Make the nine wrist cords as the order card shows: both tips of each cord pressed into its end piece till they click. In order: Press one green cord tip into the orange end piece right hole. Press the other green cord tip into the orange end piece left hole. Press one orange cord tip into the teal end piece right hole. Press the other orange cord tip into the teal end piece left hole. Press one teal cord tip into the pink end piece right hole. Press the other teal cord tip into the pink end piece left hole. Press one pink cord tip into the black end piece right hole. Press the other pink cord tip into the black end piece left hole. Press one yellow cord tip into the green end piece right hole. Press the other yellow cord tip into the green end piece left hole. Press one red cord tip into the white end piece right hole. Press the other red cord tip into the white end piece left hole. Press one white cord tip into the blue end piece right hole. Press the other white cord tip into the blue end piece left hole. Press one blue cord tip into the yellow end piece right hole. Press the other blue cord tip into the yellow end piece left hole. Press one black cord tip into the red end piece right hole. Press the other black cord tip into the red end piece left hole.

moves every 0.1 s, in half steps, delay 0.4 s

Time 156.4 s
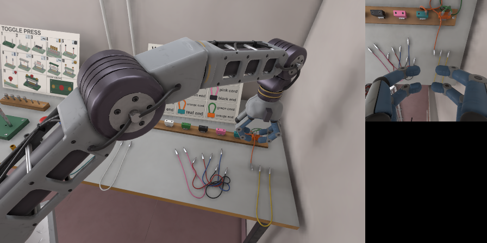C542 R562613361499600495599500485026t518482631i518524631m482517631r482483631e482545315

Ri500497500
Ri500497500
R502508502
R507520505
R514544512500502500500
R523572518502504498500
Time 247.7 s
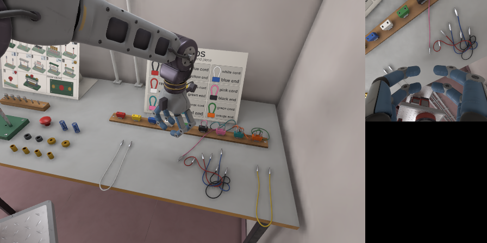C542 R500614368497600496574500433022t518482631i518521631m482518631r482483631e442515307

R530600519502496498500
R527602518498498502500
R520588513497498505500
R509562507497500505500
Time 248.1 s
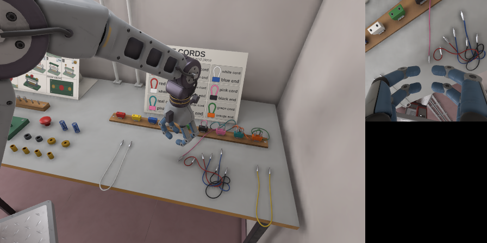C542 R505629371499600498577500436019t518482631i518518631m482518631r482483631e448519312

R502538502498500502500
R500530500
R500524500
R500516500
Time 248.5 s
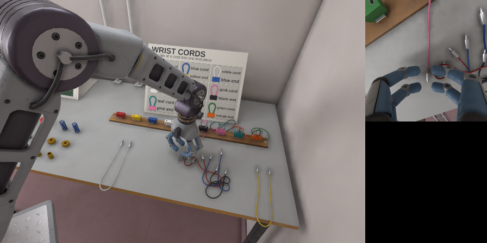C542 R509648374497600496578500437019t518482631i518517631m482518631r482483631e458529321

R496508503
R491504506
R486504511
R486504511m500499500
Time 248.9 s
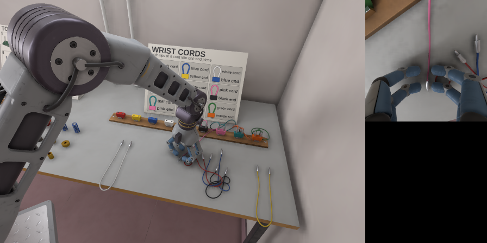C542 R509654374496600496578500437019t518482631i518517631m482518631r482483631e460532324

R487504508
R493504505t501500500
R498504500
R505502495
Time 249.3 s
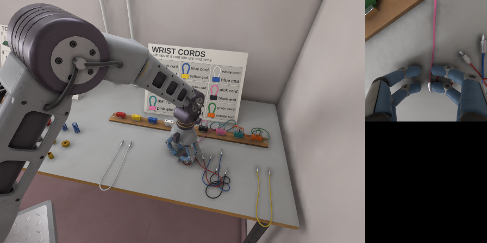C542 R508654376496600496578500437018t518483630i518517630m482518631r482483631e460533325

R507504493
R505508495t500499501i500501501
Ri500502501m500501500
hold
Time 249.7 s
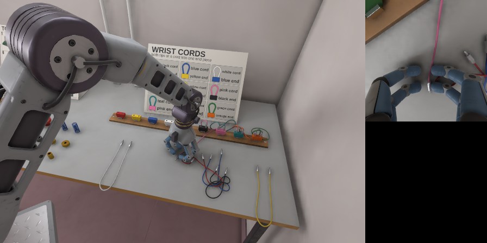C542 R507654376496600496578500437017t519483630i518517630m482517630r482483631e459533325

Rm500502501
Ri500503502
Rm500502501
Rt499499502
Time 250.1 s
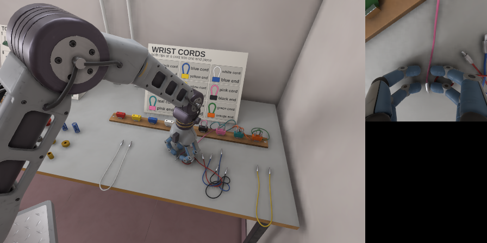C542 R508655376496600496578500437017t519483630i518516630m482516630r482483631e460533325

Ri500504503
R500508498t499500501i500502502m500501501r500501500
Rt500504501i500497501m500496501r500505500
Ri500496501
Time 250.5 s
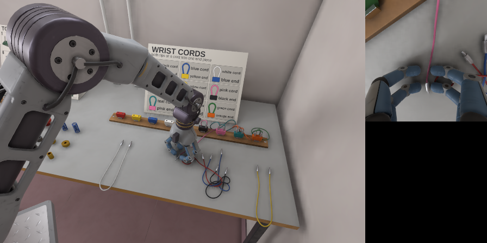C542 R508655376496600496578500437017t519483630i518516630m482516630r482483631e460533325

R500508498t500504501m500496501r500505500
Rt500503501i500496501m500495501r500505500
Ri500496501r500505500
Rt500502501i500496501m500495501r500505500
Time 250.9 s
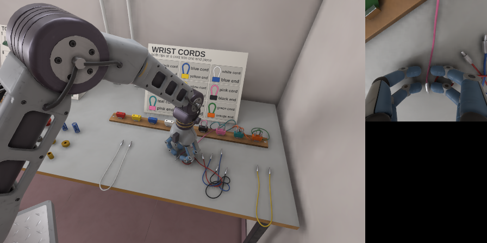C542 R508654376497600496578500437014t518485630i518515630m482515630r482485631e460533325

Rt500503500i500496500m500495500r500505499
Rt500503500i500496500m500501500r500500499
Rt500504500i500495500m500500499r500500499
Rt500503501
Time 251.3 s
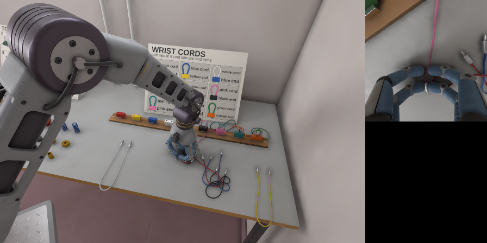C542 R508654376497600496578500437005t518489630i518510630m482510631r482490631e460533325

Rt500503501i500496501m500500501
Rt500504501
Rt500499500i500499500m500499500
Rt500502499i500496498m500496498r500505498
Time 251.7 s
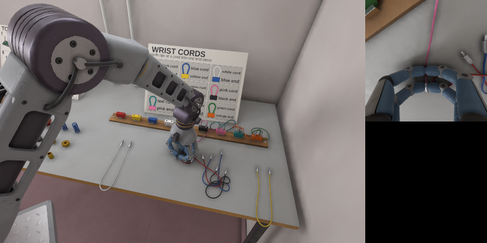C542 R508655376496600496578500437000t518493630i518506630m482510630r482490631e460533325

Rt500504497i500493496m500493496r500507496
Rt500504498i500494497m500495497r500506497
R500504498i500493497m500494497r500507497
R500500498
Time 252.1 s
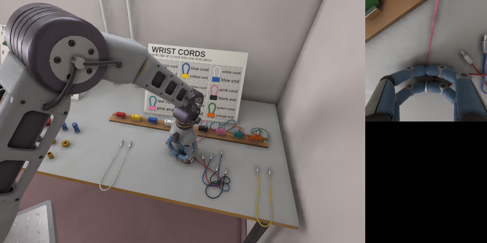C542 R508654376497600496578500437000t518493630i518506631m482510630r482490631e460532325

R500494498
R500490500
R500490500
hold
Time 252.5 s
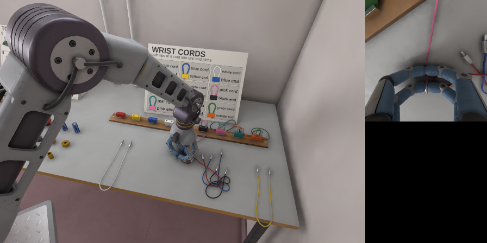C542 R508654376497600496578500437000t518493630i518506630m482510630r482491630e460533325

R500498500
hold
hold
hold
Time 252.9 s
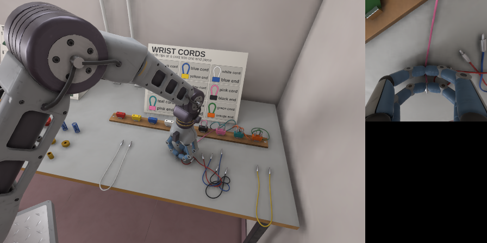C542 R508653376496600496578500437000t518492631i518505631m482510630r482492631e459532324

R500490500t500509494i500487491m500486492r500514491
R500482500t500510493i500485490m500485491r500515490
R500474500t500511493i500484489m500484490r500516489
R500472500t500511492m500483489
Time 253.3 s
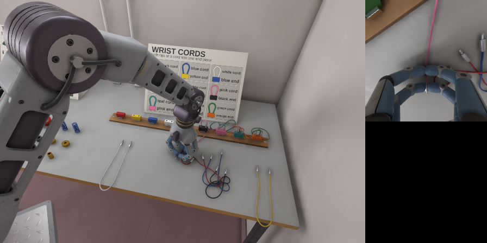C542 R508653376496600496578500437000t518492631i518505631m482510630r482492631e459532324

R500468500t500512492i500483488m500482489r500518488
R500468502t500512491i500482487m500481488
R500466500t500513491m500481487r500519487
R500466500i500481486m500480487r500520486
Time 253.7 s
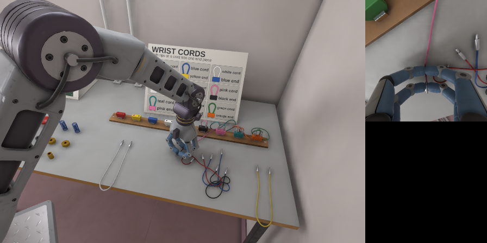C542 R508649376496600496578500437000t518493631i518505631m482510630r482492631e458531323

R500466500t500514490i500480485m500479486r500521485
R500466502i500479484m500479485
R500466500t500515489m500478484r500522484
R500468500i500478483m500477484r500523483
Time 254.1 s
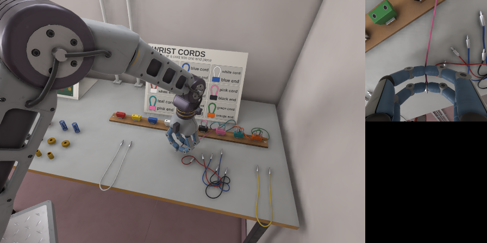C542 R508642376496600496578500437000t518493631i518505631m482510631r482491631e456528321

R502470500t500516488i500477482m500477483r500524482
R500472500i500476481m500476482
R500476500t500517487r500525481
R500480500i500475480m500475481r500526480
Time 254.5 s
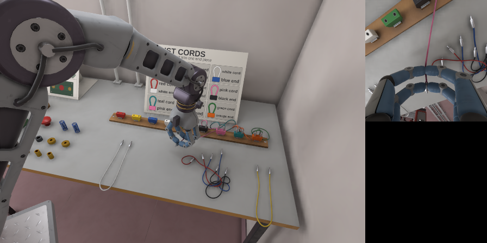C542 R508635376496600496578500437000t518493631i518505631m482510631r482491631e454526319

R502486500t500517486i500474479m500474480r500526479
R500488500t500518485i500474478m500473479r500527478
Ri500473477
Rt500519484i500473476m500472478r500528477
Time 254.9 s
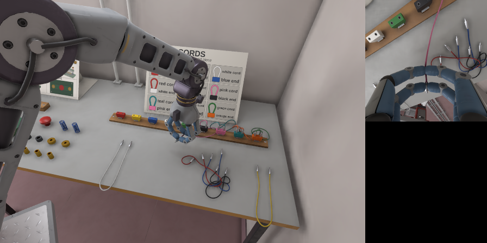C542 R508630376496600496578500437000t518494631i518505631m482510631r482491631e453524317

Ri500472476m500471477r500529476
Rt501520483i500472475m500471476r500529475
Ri500471474m500470475r500530474
Rt500521482i500471473m500470474
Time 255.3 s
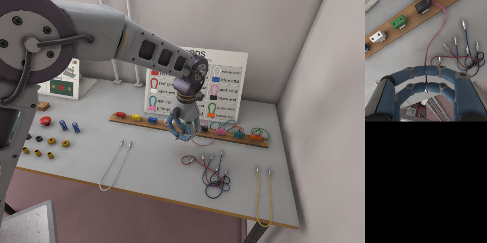C542 R508628376496600496578500437000t518494631i518505631m482510631r482491631e452523317

Rt500519494i500482493r500531473
Rt499501509i500508507
Rt500495508i500508507
Rt499492506i500509506m500469474
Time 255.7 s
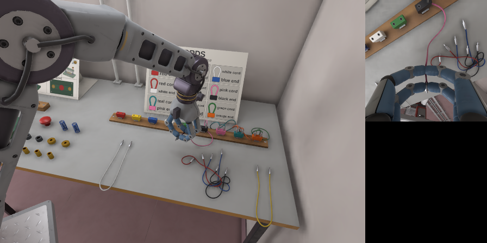C542 R508628376496600496578500437000t519494631i518505631m482510631r482491631e452523317

Rt500493503i500508505
Ri500507505
Ri500506504
Ri500506504
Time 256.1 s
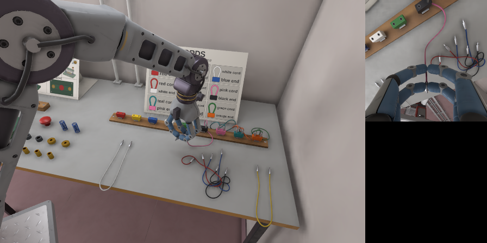C542 R508628376496600496578500437002t519494639i518511638m482510631r482491631e452523317

hold
hold
hold
hold
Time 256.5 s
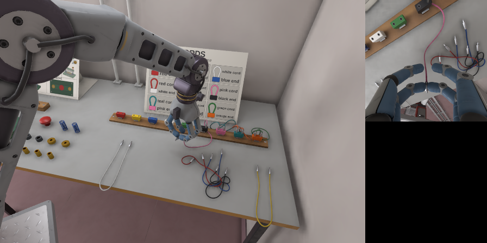C542 R508628376496600496578500437015t518489641i518520644m482510631r482491631e452523317

R500486500507500493500
R500466500516500485500
R505434503531502470500
R512416510544504460500
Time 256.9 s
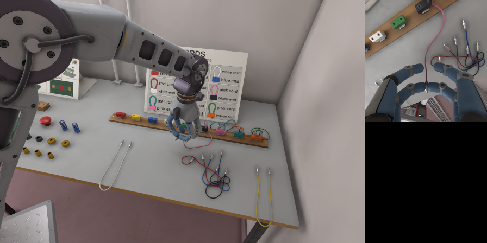C542 R508628376496600496578500437018t518488641i518523646m482510631r482491631e452523317

R524404522553504452500
R538414534553504452500
R550420542551504453500
R555426547551504453500
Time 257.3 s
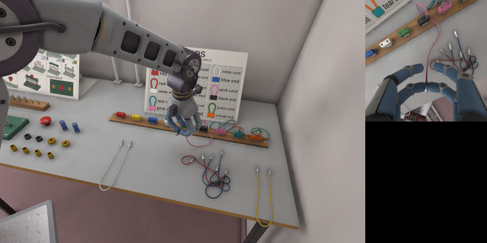C542 R509619377510599511577499436018t518488641i518523646m482510631r482491631e446518311

R555432551552504450500
R556436555552502450500
R556440564547500457500
R555446570542500462500
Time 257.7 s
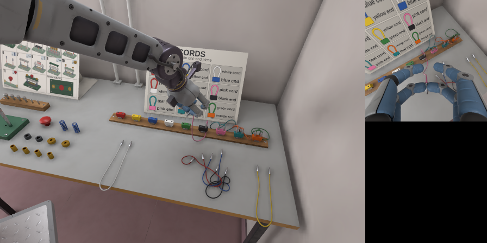C542 R518601385541581543575497434018t518488641i518523646m482509631r482492631e434509297

R547460583541500465500
R538484591541498467500
R525526585537496469500
R512566569532496472500
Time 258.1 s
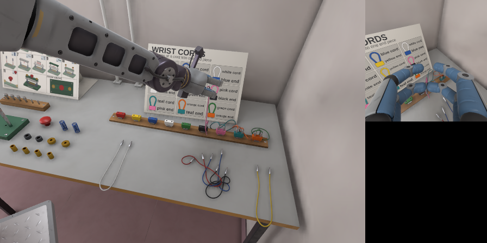C542 R529587397561546564573498432018t518488641i518523646m482509631r482492631e434509297

R499598543527496477500
R491612520523498480500
R486616500520500484500
R484616491516500487500
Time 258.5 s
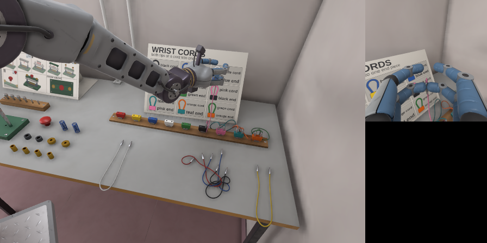C542 R536585413567514573574499432018t518488641i518523646m482509631r482492631e443516310

R482610477507500495500
R478602465498500502500
R477578459493502507500
R479560463491502508500
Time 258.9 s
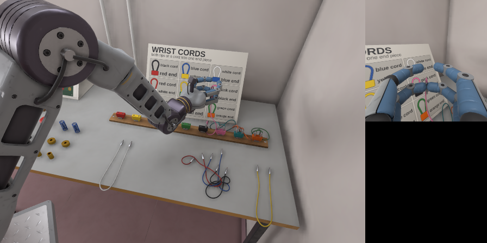C542 R534605417567494574574500433018t518488641i518523646m482509631r482493631e455531326

R485536472493502505500
R491522481495500505500
R496510490496500503500
hold
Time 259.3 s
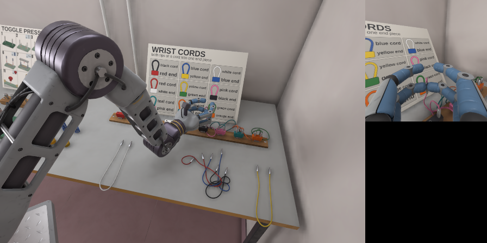C542 R530624410568496574574501432018t518488641i518523646m482509631r482493631e462541333

hold
hold
hold
hold
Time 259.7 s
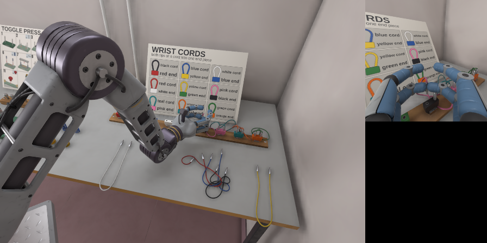C542 R528628406568500574574500432018t518488641i518523646m482509631r482492631e462541333

hold
R498510498
R495522497
R497526496
R500520498502500500500
R500518500
R500518500
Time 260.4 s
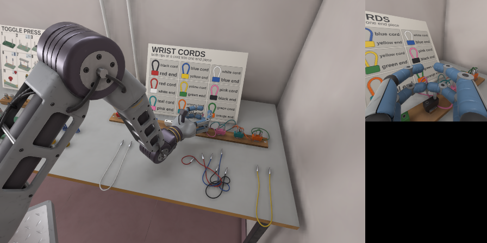C542 R528630406568501573573500432018t518488641i518523646m482509631r482492631e462541333

R500516500
R500514500
hold
hold
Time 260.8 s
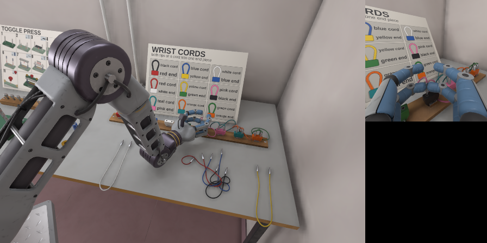C542 R528634406568500573573500432018t518488641i518523646m482509631r482492631e464545335

hold
hold
R500512500
R500518500
R500522500
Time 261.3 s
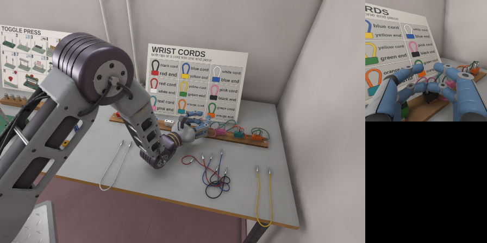C542 R528635406568500573573500432018t518488641i518523646m482509631r482492631e465547336

R500522500
R500516500t500501499i500501501
hold
hold
R500506500m500482489r500518488
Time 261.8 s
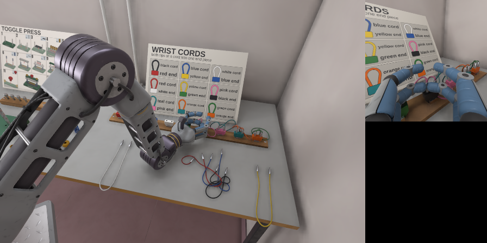C542 R528637406568499573573500432018t518488641i518523646m482509631r482492631e466548337

R500500500t500499501i500499499m500499500r500501500
R500498500i500500499m500500501r500500501
Rt500498501i500501500m500501500r500499500
Rt500498500
R500500500t500498499i500504501m500501499r500498499
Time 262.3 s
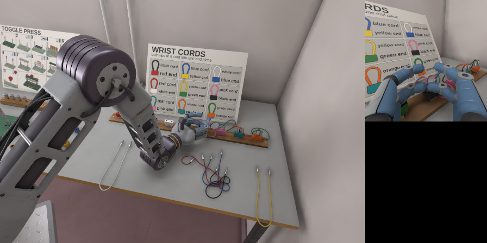C542 R528637406568500573573500432018t518490640i518524647m482509631r482492631e466548337

R498498498t500495497i500509501m500506499r500494499
R495498497t500496494i500517501m500509499r500489499
R488496488t500495493i500518501m500507500r500492500
R480494479t500497493i500515499m500503500r500496500
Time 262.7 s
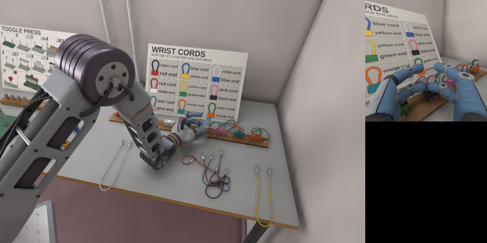C542 R528637406568500573573500432020t518488641i518524646m482510632r482491631e466547337

R480490477t500499495
R484490480498500500500i500504499
R486484480i500501500
R488476476496502501500i500499500
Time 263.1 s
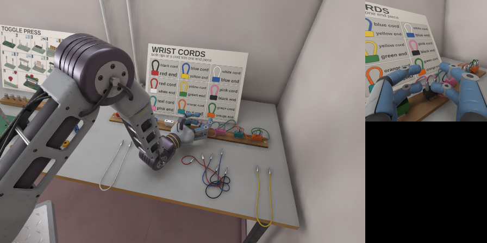C542 R526636405568500574574500432039t518483636i518538648m482517631r482483630e465547336

R498468476491502495500
R511466480482504489500i500498500
R521466482462502478500i500497499
R524464486444500471500i500497498
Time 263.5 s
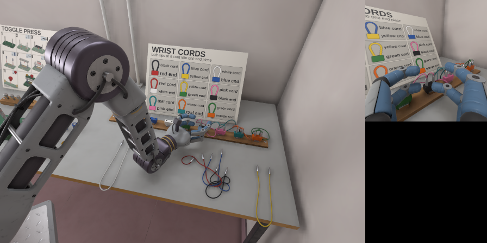C542 R523634400568501573573500432048t518482631i518546647m482518631r482483631e463543334

R528462485433496467500i500497497
R529464489431494467500i500497496
R531468489431490467500i500497496
R531470489431488467500i500498496
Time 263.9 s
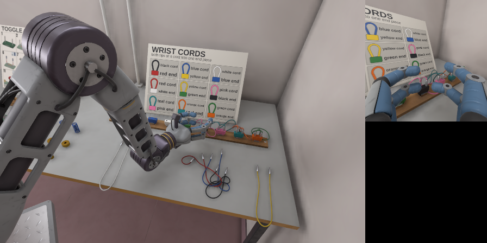C542 R524628396570505572572485432046t518482631i518545647m482518631r482483631e460535328

R532472484434484469500i500498496
R531474482434482471500i500498496
R537478479432480473500i500497496
R537482479433478475500i500497496
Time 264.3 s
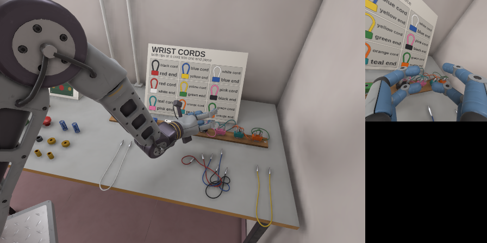C542 R530621393570522568565441452041t518482631i518540642m482518631r482483631e454525318

R537488479433474477500i500498496
R537492477433470477500i500498496
R536496476429464476500i500498496
R536498476427458476500i500497497
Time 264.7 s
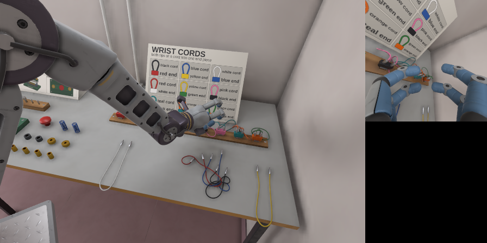C542 R537616390569537562552415494038t518482631i518537638m482518631r482483631e451520310

R536500476436466493500
R536502476449476509500i500497499
R536502474452470502500
R534506474447452487500i500497500
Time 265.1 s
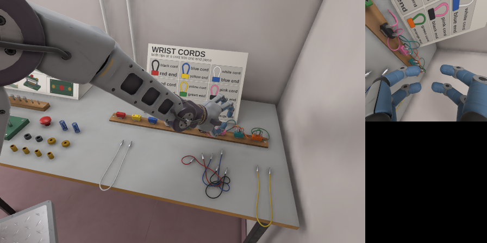C542 R544615385565554554533416544035t518482631i518534633m482518631r482483631e450518306

R534508472445442485500i500497500
R534508474446442491500i500497500
R536508474449444499500i500497500
R536510474451444500500i500497500
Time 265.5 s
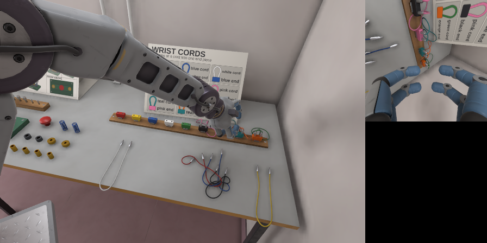C542 R551616380555572542517441579032t518482631i518531631m482518631r482483631e454519305

R534510474454442504500i500496500
R534510474456440505500
R536510474461438507500i500497500
R536512474465436508500i500497500
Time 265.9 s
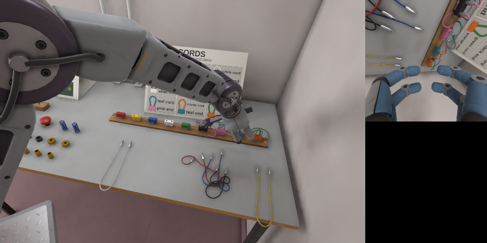C542 R558618374545583533478474594029t518482631i518527631m482518631r482483631e460523306

R536512474468434512500i500497500
R534510476472434513500i500497500
R532510476476438512500i500497500
R527508479482446511500i500497500
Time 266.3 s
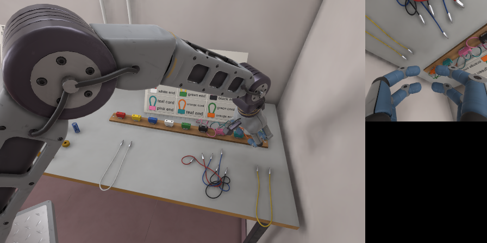C542 R564620368531593522441500580025t518482631i518524631m482518631r482483631e469530308

R520508484487460508500i500497500
R514506489493474505500
hold
hold
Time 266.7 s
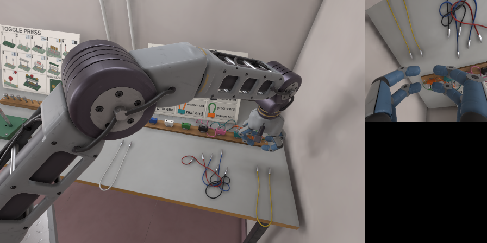C542 R571622363515598513411508545022t518482631i518520631m482518631r482483631e481541310

R500498500500500500500
hold
hold
hold
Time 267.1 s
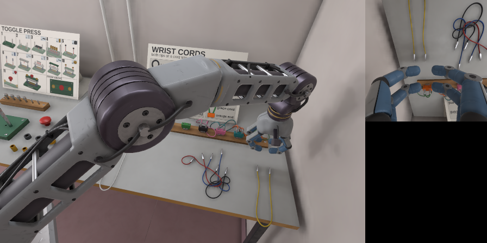C542 R574624360508599509403506525019t518482631i518518631m482518631r482483631e486548311

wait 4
R499514496
R501530492500498502500
R501560484498496502500
R501584480497496505500
R500600478495498507500
R501596482495500509500
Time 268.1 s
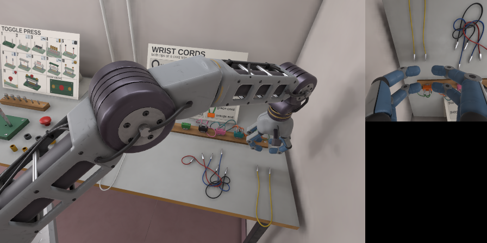C542 R574624360508599509403506525019t518482631i518518631m482518631r482483631e486548311

R500574488497500507500
R499550496497500505500
R500532500
R500528502
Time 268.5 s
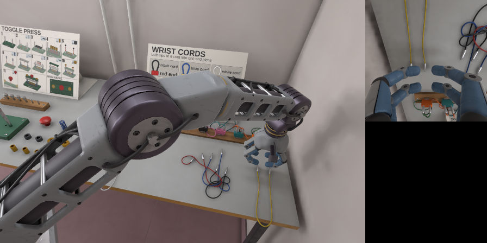C542 R574639357505600507403503523019t518482631i518518631m482518631r482483631e489552311

R500518500
R500514500
R494508501
R486504502
